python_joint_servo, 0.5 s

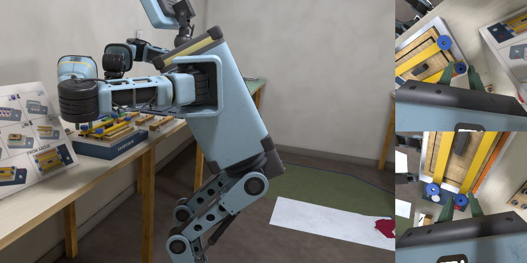R joints 132 18 -97 113 -81 83 -17, 403 -22 910, 0 -1 -100, 93 36 -1, 33. L joints 114 41 -77 116 89 -99 17, 453 164 911, 1 -1 -100, 84 54 0, 33. Torso joints 361. Base. Camera 0 1232 1250, 4 -95 -29, -100 -6 6
right.servo_j([2.302, 0.315, -1.696, 1.968, -1.413, 1.449, -0.304])
right.gripper.move(0.033)
left.servo_j([1.987, 0.720, -1.350, 2.030, 1.553, -1.730, 0.298])
left.gripper.move(0.033)
torso.move(0.361)
base.move(0.000, 0.000, 0.000)

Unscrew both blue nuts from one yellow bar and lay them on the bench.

right.servo_j([2.360, 0.306, -1.757, 1.968, -1.376, 1.389, 0.808])
left.servo_j([1.992, 0.719, -1.358, 2.028, 1.558, -1.727, -0.828])
